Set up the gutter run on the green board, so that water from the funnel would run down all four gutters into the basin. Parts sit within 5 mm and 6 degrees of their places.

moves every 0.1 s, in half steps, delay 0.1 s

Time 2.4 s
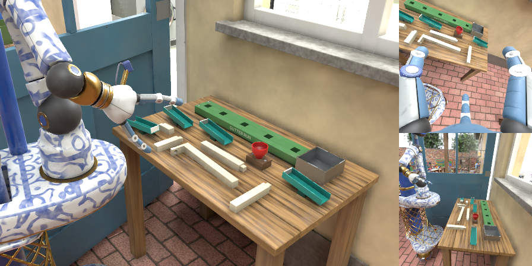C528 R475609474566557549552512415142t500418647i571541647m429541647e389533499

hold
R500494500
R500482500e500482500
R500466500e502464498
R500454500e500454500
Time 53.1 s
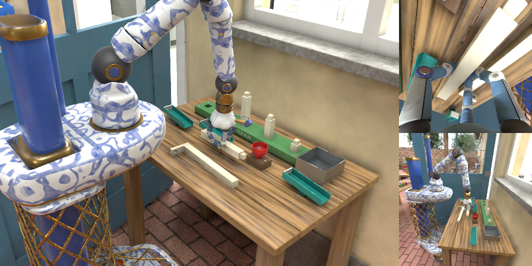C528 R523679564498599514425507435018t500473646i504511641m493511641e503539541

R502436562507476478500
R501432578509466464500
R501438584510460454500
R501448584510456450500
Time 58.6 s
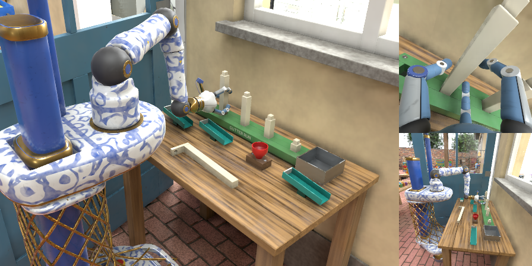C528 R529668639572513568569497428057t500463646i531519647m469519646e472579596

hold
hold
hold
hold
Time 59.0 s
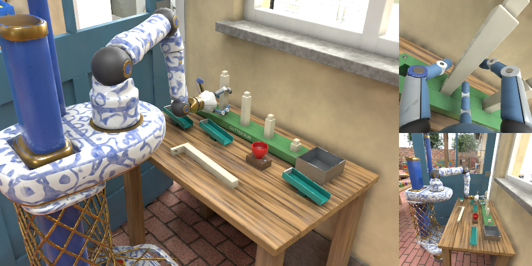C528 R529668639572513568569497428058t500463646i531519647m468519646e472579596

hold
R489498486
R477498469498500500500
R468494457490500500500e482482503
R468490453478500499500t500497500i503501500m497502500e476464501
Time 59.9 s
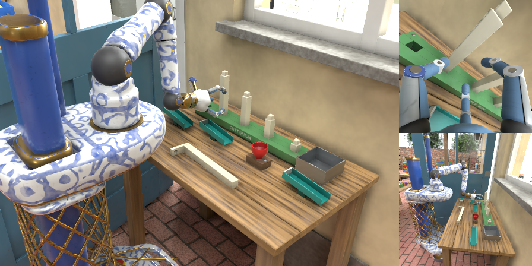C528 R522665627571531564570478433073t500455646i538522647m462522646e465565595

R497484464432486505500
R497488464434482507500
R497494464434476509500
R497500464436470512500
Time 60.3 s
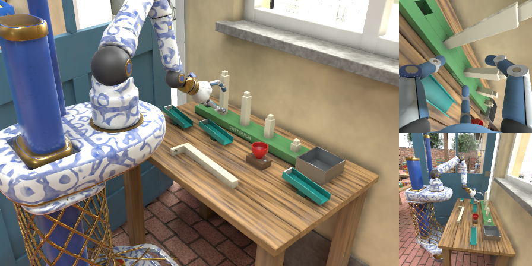C528 R521663619562563547579451463084t500450646i544525647m457525646e458543585

R497506464437464514500
R497512462441458516500
R498518460447452518500
R497524462453448522500
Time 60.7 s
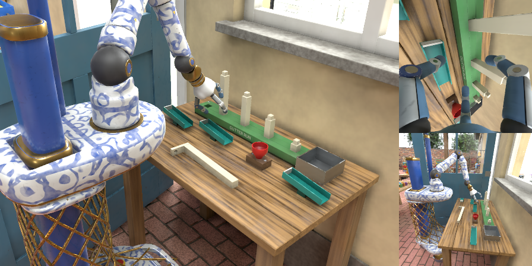C528 R520665611544585529587452508084t500450646i544525647m457525646e463537579

R499528468461450523500
R503530476469452521500
R503532486477460519500
R504528494483470515500
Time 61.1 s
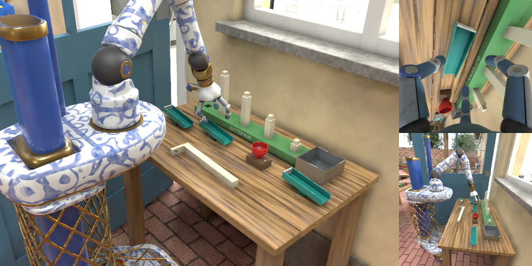C528 R519671604524596516582471550084t500450646i544525647m457525646e481538570

R502518498492484510500
hold
hold
R500500500
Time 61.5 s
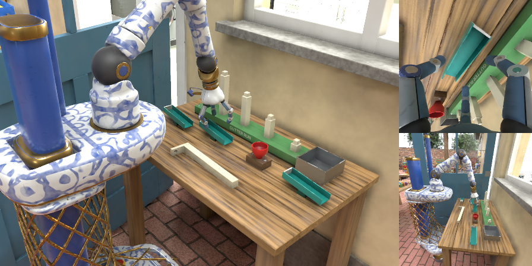C528 R519675603517598513578479559084t500450646i544525647m457525646e486540567

hold
hold
hold
R506518502
R510538504
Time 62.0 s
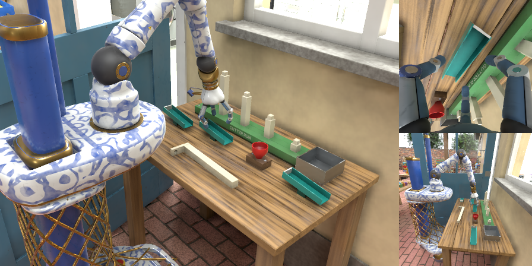C528 R519676603517598513578479559084t500450646i544525647m457525646e487541568

R512546506
R508540504
R506534502
R504530504
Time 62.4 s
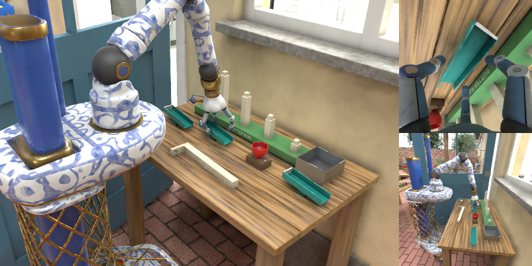C528 R521684604516598513578479559084t500450646i544525647m457525646e489547571

R502518502
hold
hold
Rt500503500i497499500m502499500
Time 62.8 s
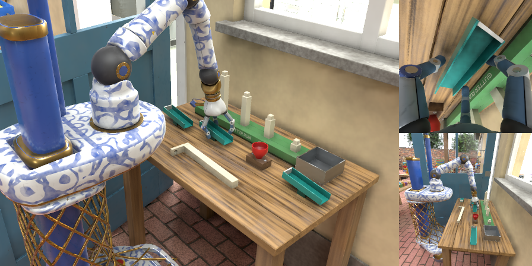C528 R522687605517598513578479559084t500450646i544525647m457525646e490550573

Rt500509500i492496500m507496500
Rt500512500i489494500m510494500
Rt500512500i490494500m510494500
Rt500502500i498499500m502499500
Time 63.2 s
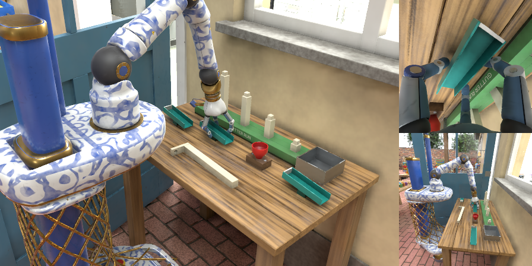C528 R522687605517598513578479559065t500459647i535521647m465521647e490550573

Rt500503499i496497499m504497499
R500498500t500504499i495496499m505496499
R500486500t500507498i493495498m507495498
R500472500t500507499m506496499
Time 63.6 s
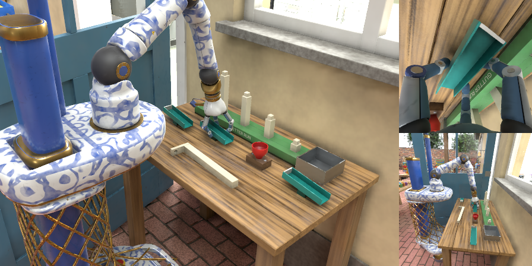C528 R522687605517598513578479559062t500459647i533520646m467520646e490550573

R500462500t500508499i495496499m505496499
R500456500
R500456500
R500460500
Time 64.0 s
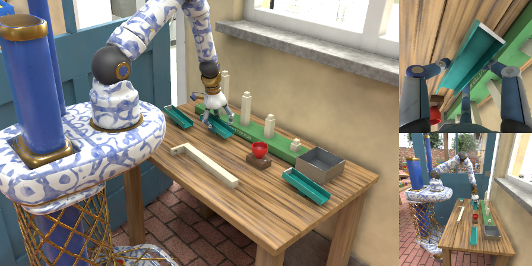C528 R522678605517598513578479559059t500460647i530520646m470520646e488543568

R500476500
hold
hold
hold
hold
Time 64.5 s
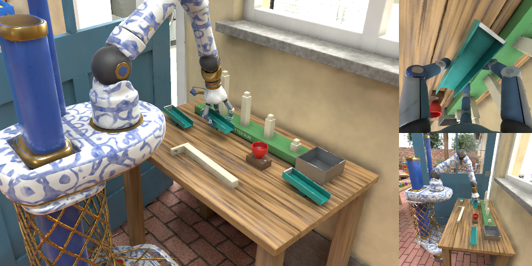C528 R522675605517598513578479559059t500460647i530520646m470520646e488541567

R520484491
R545468478496504500500
R571454463492508500500
R590448455490510500500e532488447
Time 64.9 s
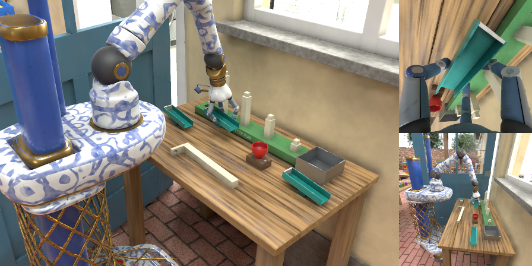C528 R530669601517598510580480557059t500460647i530520646m470520646e491538561

R600444452488510498500e532492447
R604446448486512497500
R604448448486510497500
R604452446490508500500
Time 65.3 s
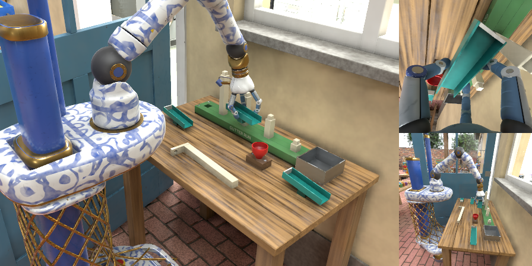C528 R551658590518598500584484553059t500460647i530520646m470520646e497538551

R606462444494502502500
R608476446500496504500
R608500450506488504500
R606520452512484504500
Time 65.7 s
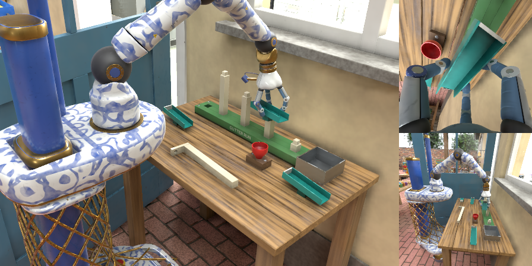C528 R574653579516599500583487555059t500460647i530520646m470520646e507545542

R598538456514482505500
R588546461514484505500
R567546473512488502500
R545540484508492500500
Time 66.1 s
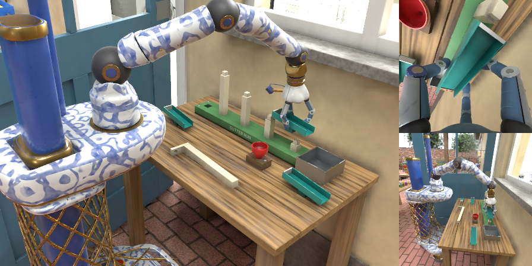C528 R590660571511599509577485562059t500460647i530520646m470520646e517558534

R520524495
R506510500
hold
R498500500
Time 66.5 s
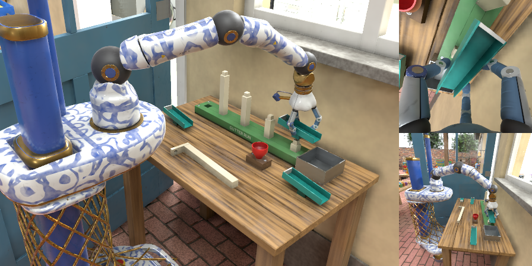C528 R595664570511599512576484563059t500460647i530520646m470520646e521567531

hold
hold
hold
R498504498500500502500
R496510496
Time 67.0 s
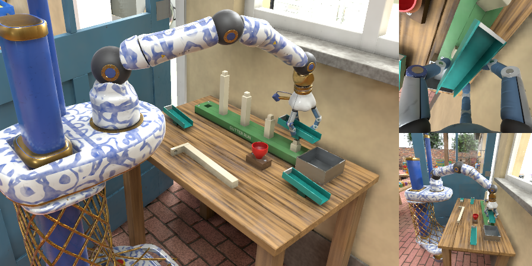C528 R594664570511599512576484563059t500460647i530520646m470520646e521567531

R496514496
R498514498
R500514500
R500512500
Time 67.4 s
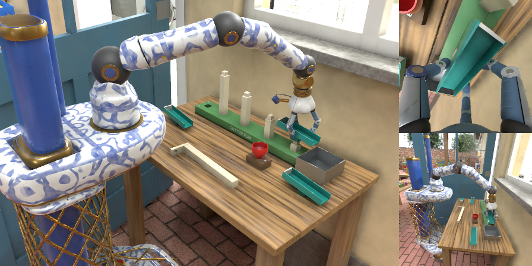C528 R594667569511599512576484563059t500460647i530520646m470520646e521569531

hold
hold
hold
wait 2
R500508500
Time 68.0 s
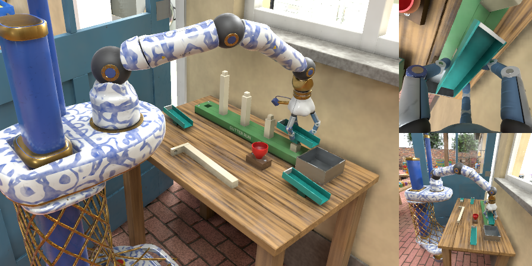C528 R594669569511599512576484563059t500460647i530520646m470520646e521569531

R500518500
R500516500t500503499i501498500m499498500
Rt500495500i508502501m492503501
Rt500490500i513505501m487505501
